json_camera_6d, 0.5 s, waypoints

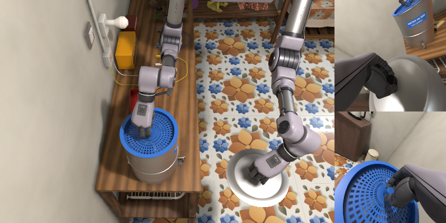R -71 75 1044, 4 58 81, -25 80 -55, 13, tips 15 32 123, 22 60 125, 5 60 125, -12 43 56, -28 40 51. L 342 224 987, 4 58 82, 93 -32 18, 25, tips 15 -26 124, 22 -65 126, 5 -67 125, -12 -59 122, -31 -60 109. Base. Camera 1923, -4 -58 -81
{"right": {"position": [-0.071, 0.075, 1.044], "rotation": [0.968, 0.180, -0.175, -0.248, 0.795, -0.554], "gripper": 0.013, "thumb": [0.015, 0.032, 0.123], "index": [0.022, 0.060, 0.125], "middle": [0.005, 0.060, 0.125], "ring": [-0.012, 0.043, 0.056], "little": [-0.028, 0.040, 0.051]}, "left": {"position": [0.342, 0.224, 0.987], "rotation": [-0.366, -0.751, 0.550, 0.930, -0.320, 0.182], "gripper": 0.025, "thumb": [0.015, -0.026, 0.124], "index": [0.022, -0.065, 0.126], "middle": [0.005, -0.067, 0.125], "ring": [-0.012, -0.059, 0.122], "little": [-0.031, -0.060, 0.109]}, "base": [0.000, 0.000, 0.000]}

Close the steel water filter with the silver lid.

{"right": {"position": [-0.072, 0.071, 1.037], "rotation": [0.968, 0.181, -0.175, -0.249, 0.794, -0.555], "gripper": 0.016, "thumb": [0.015, 0.030, 0.123], "index": [0.022, 0.061, 0.125], "middle": [0.005, 0.061, 0.125], "ring": [-0.012, 0.043, 0.056], "little": [-0.027, 0.040, 0.051]}, "left": {"position": [0.302, 0.189, 0.941], "rotation": [-0.009, -0.815, 0.579, 0.999, -0.031, -0.028], "gripper": 0.010, "thumb": [0.018, -0.052, 0.116], "index": [0.022, -0.052, 0.122], "middle": [0.004, -0.053, 0.119], "ring": [-0.012, -0.059, 0.122], "little": [-0.031, -0.060, 0.109]}, "base": [0.000, 0.000, 0.000]}
